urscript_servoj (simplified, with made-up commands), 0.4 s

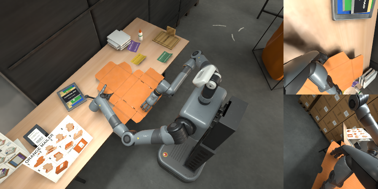R joints 44 57 -78 134 30 -45 9, 403 13 895, 28 1 -96, 12 99 5, 96, tips 17 -14 122, 29 106 123, 6 108 124, -18 108 121. L joints 50 40 -35 65 100 -60 110, 741 128 985, 26 -97 0, -17 -5 98, 89, tips 17 6 124, 28 -99 125, 6 -100 125, -17 -99 121. Torso joints 686. Base. Camera 11 598 2237, 32 -40 -86, -82 -57 -4
right: servoj([0.7596, 1.0017, -1.3555, 2.3460, 0.5298, -0.7784, 0.1606])
right: rq_move(0)
right: set_thumb([0.017, -0.014, 0.122])
right: set_index([0.029, 0.106, 0.123])
right: set_middle([0.006, 0.108, 0.124])
right: set_ring([-0.018, 0.108, 0.121])
left: servoj([0.8663, 0.7023, -0.6051, 1.1335, 1.7419, -1.0487, 1.9257])
left: rq_move(20)
left: set_thumb([0.017, 0.006, 0.124])
left: set_index([0.028, -0.099, 0.125])
left: set_middle([0.006, -0.100, 0.125])
left: set_ring([-0.017, -0.099, 0.121])
set_torso([0.686])
set_base([0.000, 0.000, 0.0000])

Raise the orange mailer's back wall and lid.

right: servoj([0.7602, 1.0011, -1.3559, 2.3443, 0.5308, -0.7787, 0.1603])
right: set_thumb([0.017, -0.013, 0.122])
right: set_middle([0.006, 0.107, 0.125])
left: servoj([0.8679, 0.6963, -0.6107, 1.1423, 1.7323, -1.0405, 1.9394])
left: rq_move(21)
left: set_index([0.029, -0.099, 0.125])
set_base([0.000, 0.000, 0.0001])
